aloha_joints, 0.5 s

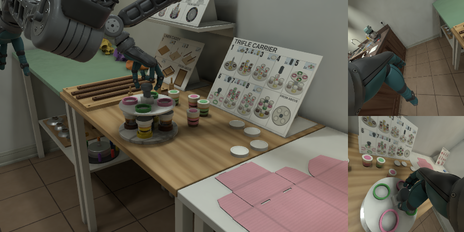R joints 52 26 -89 71 80 -97 -151, 398 -180 173, -1 1 -100, -94 -34 0, 51, tips 15 14 125, 24 79 126, 7 79 125, -10 41 66. L joints 28 15 -32 81 8 -66 31, 632 148 282, 0 0 -100, -100 0 0, 96, tips 15 12 123, 21 -106 124, 4 -106 125, -13 -107 122. Torso joints 769. Base. Camera -246 750 551, 46 -79 -40, -87 -50 -1
[0.487, 0.265, -0.561, 1.422, 0.148, -1.150, 0.540, 1.00, 0.015, 0.012, 0.123, 0.021, -0.106, 0.124, 0.004, -0.106, 0.125, -0.013, -0.107, 0.122, 0.902, 0.449, -1.561, 1.241, 1.394, -1.688, -2.641, 0.53, 0.015, 0.014, 0.125, 0.024, 0.079, 0.126, 0.007, 0.079, 0.125, -0.010, 0.041, 0.066, 0.769, 0.000, 0.000, 0.000]

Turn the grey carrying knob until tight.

[0.487, 0.265, -0.561, 1.423, 0.149, -1.150, 0.540, 1.00, 0.015, 0.012, 0.123, 0.021, -0.106, 0.124, 0.004, -0.106, 0.125, -0.013, -0.107, 0.122, 0.909, 0.438, -1.577, 1.242, 1.369, -1.700, -2.672, 0.43, 0.015, 0.019, 0.125, 0.024, 0.073, 0.126, 0.007, 0.074, 0.125, -0.010, 0.041, 0.066, 0.768, 0.000, 0.000, 0.000]
